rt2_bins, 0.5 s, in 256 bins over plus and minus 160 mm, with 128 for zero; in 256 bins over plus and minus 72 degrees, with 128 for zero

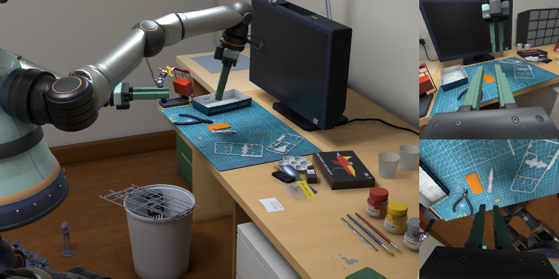R 557 -353 119, -10 22 -97, -92 -39 1, 14. L 515 -208 115, 47 -88 0, -88 -47 0, 22. Camera -1091 -1053 780, 84 37 -41, 41 -91 0

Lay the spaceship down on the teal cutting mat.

0 128 127 133 128 128 128 210 128 128 128 128 128 128 185
